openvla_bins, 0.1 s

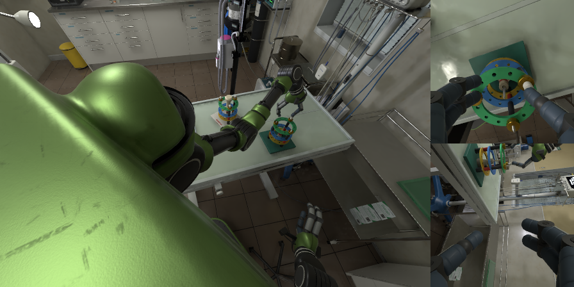R 341 251 570, 46 -64 62, 8 -67 -74, 49, tips 0 -34 145, 12 33 146, -12 33 146. L 385 -162 840, 0 55 83, 99 13 -8, 54, tips 0 36 145, 12 -34 147, -12 -35 147. Base. Head 52 57. Camera 812, 0 -55 -84

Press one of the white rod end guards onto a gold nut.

128 128 128 128 128 128 100 128 128 128 128 128 128 128 128 128 127 132 134 128 128 128 109 128 128 128 128 128 128 128 128 128 128 128 128 128 128
